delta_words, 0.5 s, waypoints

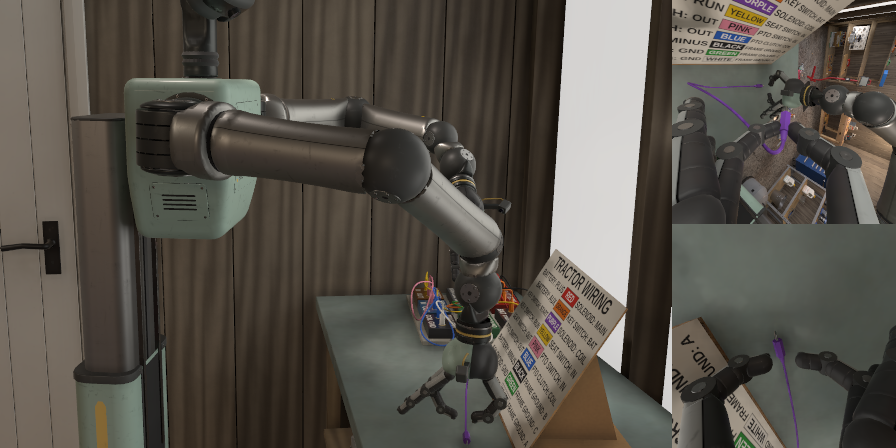R 221 562 1170, -6 100 2, -96 -6 26, 21, tips 0 -20 129, 23 103 129, 0 19 130, -23 98 133. L 263 317 1394, 0 62 -79, -5 -79 -62, 4, tips 0 12 144, 23 -87 141, 0 -10 146, -23 -85 143. Base. Camera 606, 0 19 98, 100 -1 0

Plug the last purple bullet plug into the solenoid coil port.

R right 6 down 46 away 5 tipnear 1 ccw 6 tipright 2 open 1t500500500i500500500m500500500r500505495 L right 0 close 4t500474485i500500500m500540472r500500500 B500500500
